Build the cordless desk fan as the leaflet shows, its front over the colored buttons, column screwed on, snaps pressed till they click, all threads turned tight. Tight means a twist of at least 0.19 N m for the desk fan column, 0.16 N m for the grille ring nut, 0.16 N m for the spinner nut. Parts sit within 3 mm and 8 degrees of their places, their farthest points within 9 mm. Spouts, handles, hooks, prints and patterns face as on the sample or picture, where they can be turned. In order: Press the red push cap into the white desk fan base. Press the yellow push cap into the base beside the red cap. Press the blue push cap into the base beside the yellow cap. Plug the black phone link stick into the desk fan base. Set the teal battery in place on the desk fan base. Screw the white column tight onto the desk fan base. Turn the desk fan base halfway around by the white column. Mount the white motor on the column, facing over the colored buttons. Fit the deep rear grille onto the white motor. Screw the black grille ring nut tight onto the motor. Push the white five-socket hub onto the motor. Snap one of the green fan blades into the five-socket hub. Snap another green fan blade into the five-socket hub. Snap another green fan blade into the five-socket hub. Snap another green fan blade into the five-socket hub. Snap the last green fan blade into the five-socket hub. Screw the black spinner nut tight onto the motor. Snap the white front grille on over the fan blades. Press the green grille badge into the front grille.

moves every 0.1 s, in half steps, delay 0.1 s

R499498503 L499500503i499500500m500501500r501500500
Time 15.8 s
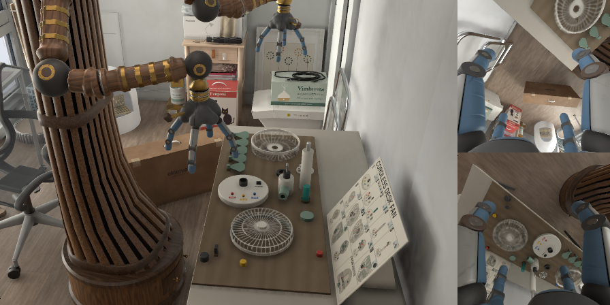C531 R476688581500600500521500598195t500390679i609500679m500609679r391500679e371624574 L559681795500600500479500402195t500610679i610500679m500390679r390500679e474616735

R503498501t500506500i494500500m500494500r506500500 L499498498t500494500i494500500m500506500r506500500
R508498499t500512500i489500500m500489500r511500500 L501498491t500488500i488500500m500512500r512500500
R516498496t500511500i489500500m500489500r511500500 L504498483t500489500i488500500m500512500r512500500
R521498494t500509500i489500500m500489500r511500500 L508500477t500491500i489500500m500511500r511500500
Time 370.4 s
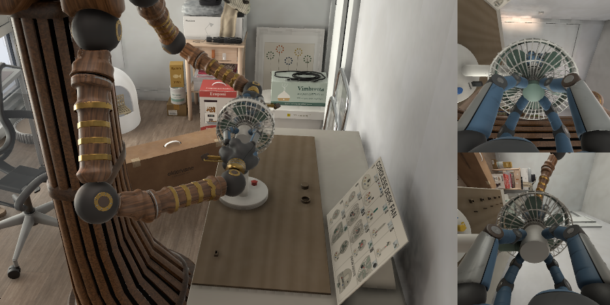C531 R510700619514503599571431491050t500467677i536500677m500536677r466501678e414675496 L515700656488498401572431493040t500530678i530500678m500470678r470500678e436661767

R499500527 L493498467t500469480i456500469m500545469r544500469
R499500532 L492498465
R499500534 L491498461
hold
R499500532 L492498463
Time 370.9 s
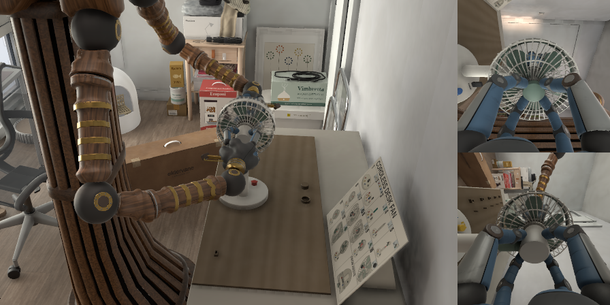C531 R510700620515503599572431491050t500466677i536500677m500536677r466500677e414675496 L515700656488498401572431493040t500530677i530500677m500470677r470500677e437661767

R497500519 L493498475
R496500507 L493498490
R494500502 L496498499
R495500497 L498498507
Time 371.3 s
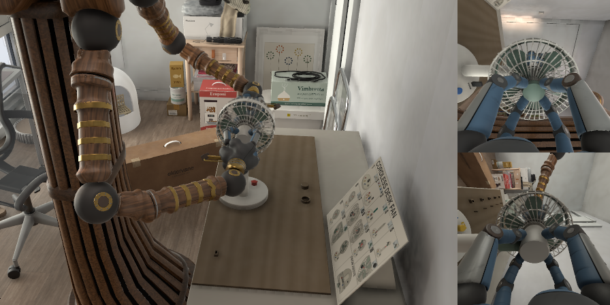C531 R510700620514502599572431491050t500466677i536500677m500536677r466501677e414675496 L515700656488498401572431493040t500530677i530500678m500470678r470500677e437661767

L498498509
R496498495
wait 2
L499498502t500476487i465500479m500536478r535501479
L498498501t500492496i487500494m500513494r513500494
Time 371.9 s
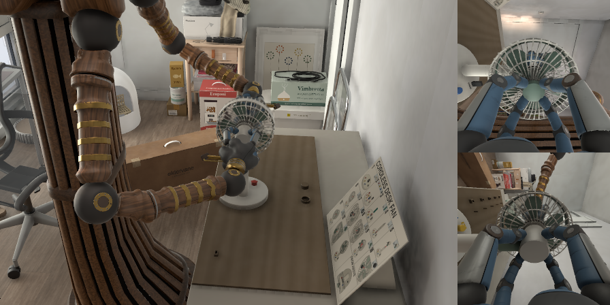C531 R510700619514503599571430492050t500466677i536500677m500536677r466500678e414675496 L515700656488498401572431493040t500530677i530500678m500470678r470500678e436661767

L498498501t500501500i500500501m500500501r500500501
R497500497 Lt500501500i501500500m500499500r499500500
L500498506t500501500i501500500m500499500r499500500
L500498516t500501499i501500499m500499499r499500499
L503500541t500506500i506500499m500494499r495500499
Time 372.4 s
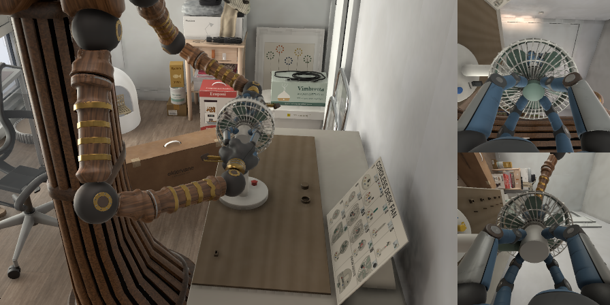C531 R510700619514502599571430492050t500466677i536500677m500536677r466501678e414675496 L515700657488498401572431493046t500532678i532500679m500467679r467500679e436661767

R497498497500498500500 L505500563t500513501i513500500m500488500r488500500
R499498498500494500500 L508492589t500517502i518500501m500483501r483500501e500472523
R499500498500494500500 L510484603t500517501i517500501m500483501r482500501e502466529
R499500496500496500500e515496496 L511480597e503470524
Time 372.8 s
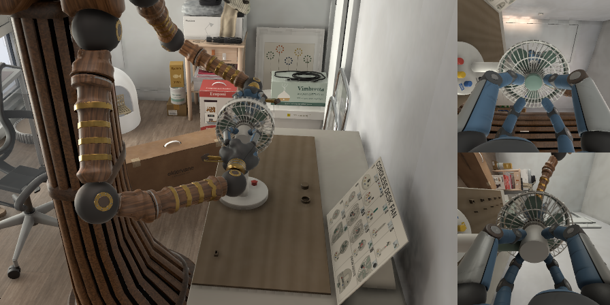C531 R510700619511502599571430493050t500466677i536500677m500536677r466501678e416675496 L517699674488498401572431493073t500547679i546500679m500454679r455500679e435655772

R497498497500496500500 L508482579i506500500e505476517
L504486553
L501490527
R497500497
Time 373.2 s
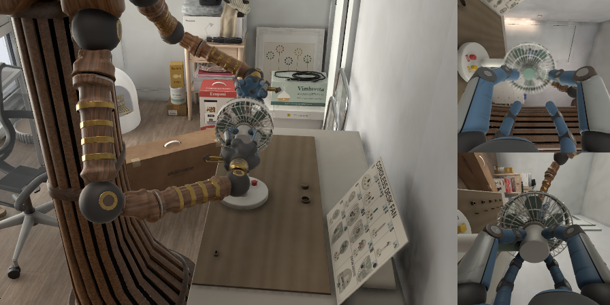C531 R510700619510503600572430495050t500466677i536500677m500536677r466501678e417675495 L519696689488498401572431493090t500555679i554500679m500446679r446500679e435651775

hold
hold
L498500499
Rt500524488i464501481m499465481r537499480
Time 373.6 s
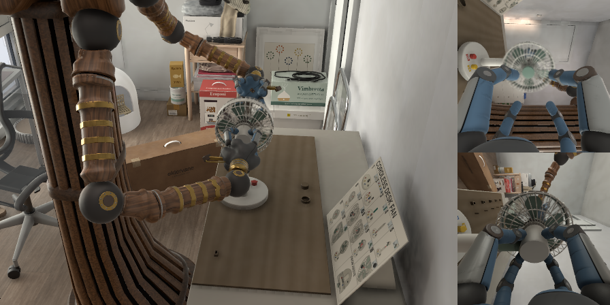C531 R510700619510502600572430495050t500466677i536500677m500536677r466501678e417675495 L519696690488498401572431493090t500555679i554500679m500446679r445500679e435651775

Rt500508497i487500495m500487495r514500495 L498498499
Rt500499500i500500501m500500501r500500501
Rt500499500i501500500m500501500r499500500
Rt500498499i501500499m500501499r499500499
Rt500498499i501500499m500501499r498500499
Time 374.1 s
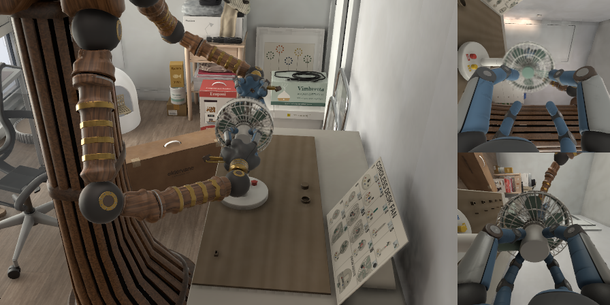C531 R510700619510502600572430495056t500463677i539500678m500539678r464501678e417675495 L519696690488498401572431493090t500555679i554500679m500446679r445500679e435651775

R498498499t500494499i505500499m500505499r493499499
Rt500488501i513500500m500513500r484499500
Rt500485502i516500501m500516501r483499501
Rt500488502i512500501m500511501
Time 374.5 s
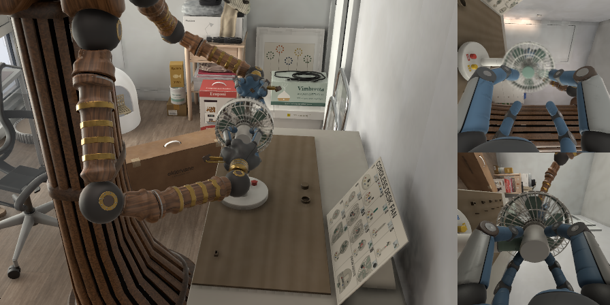C531 R510700619509502600572430495077t500452678i549500678m500549678r451500678e417675495 L519696690488498401572431493090t500555679i554500679m500446679r445500679e435651775

hold
Rt500497500
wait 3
R497498490
R496498478
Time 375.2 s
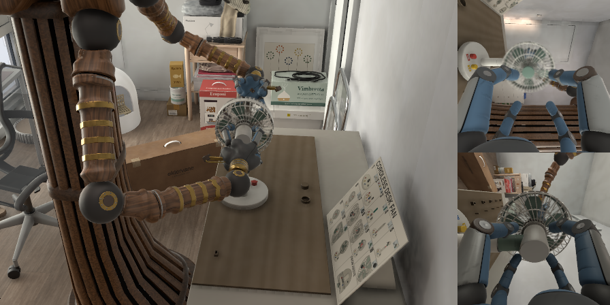C531 R510700619509502600572430495089t500445679i555500679m500554678r446500679e417675495 L519696690488498401572431493090t500555679i554500679m500446679r445500679e435651775

R492498450
R491498424
R488492408e470474469
R487484404e472470466
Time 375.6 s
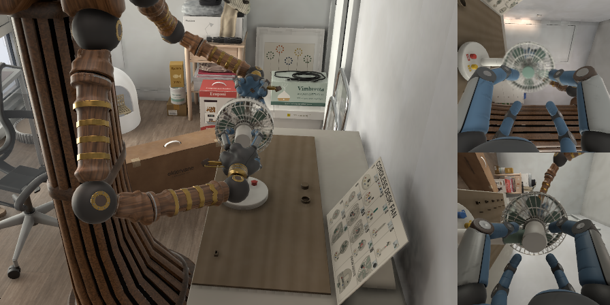C531 R509700607510503599572430495089t500445679i555500679m500554678r446500679e411671490 L519696690488498401572431493090t500555679i554500679m500446679r445500679e435651775

R489478410e474470468
R493476423e480474474
R494480450e489484484
R496490472e495492491
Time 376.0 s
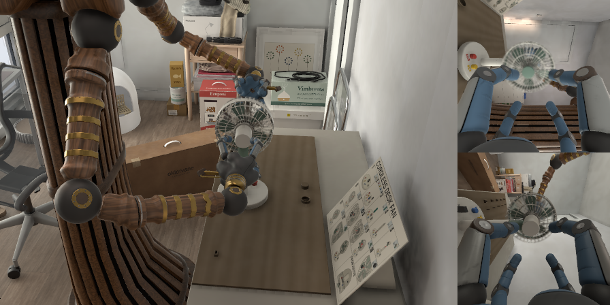C531 R507695589510503599572430495089t500445679i555500679m500554678r446500679e405665484 L519696690488498401572431493090t500555679i554500679m500446679r445500679e435651775

R497494488e501498498
Re502500501
hold
R498500501
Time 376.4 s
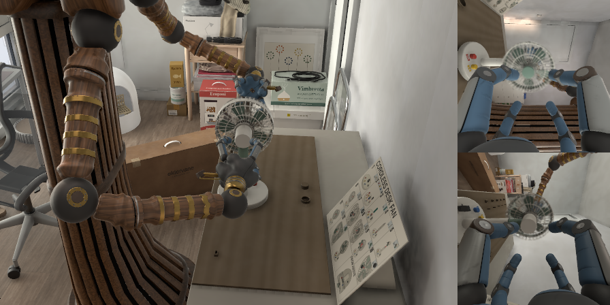C531 R507694587509502600572430495089t500445679i555500679m500554678r445500679e405664484 L519696690488498401572431493090t500555679i554500679m500446679r445500679e435651775

hold
hold
hold
hold
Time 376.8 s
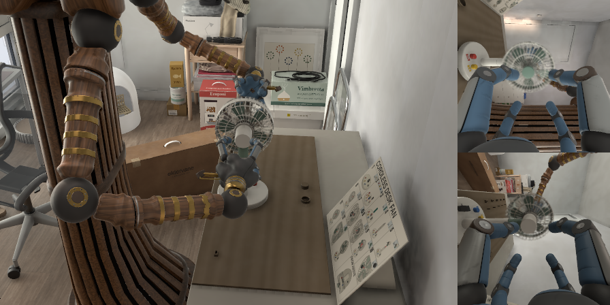C531 R507694587509502600572430495089t500445679i555500679m500554678r445500679e405664484 L519696690488498401572431493090t500555679i554500679m500446679r445500679e435651775

hold
hold
hold
hold
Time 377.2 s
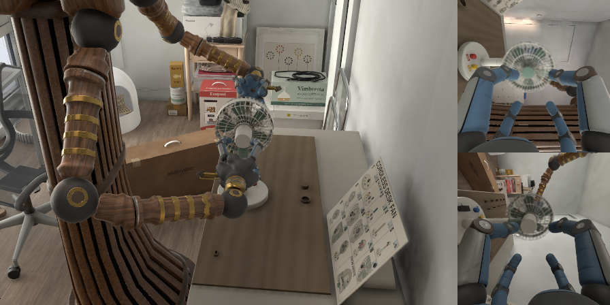C531 R507694587509502600572430495089t500445679i555500679m500554678r445500679e405665484 L519696690488498401572431493090t500555679i554500679m500446679r445500679e435651775

done
